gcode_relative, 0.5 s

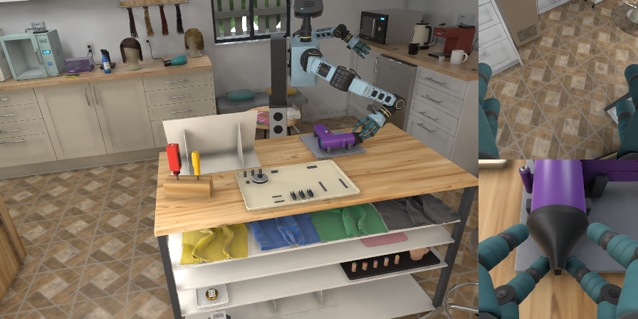R 288 -479 77, -73 -20 -65, -26 97 0, 50, tips 18 -33 131, 19 33 131, -19 13 133, -19 -14 133. L 463 276 315, 75 -25 -61, -32 -95 0, 112, tips 19 66 131, 19 -66 131, -19 -66 131, -19 66 131. Base. Camera -128 -2099 793, -10 88 -46, 99 9 -6

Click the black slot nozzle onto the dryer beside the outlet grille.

T1 G91 G1 X-4.6 Y-1.1 Z0.2 A0.2 B-0.1 C0.1 S50.2
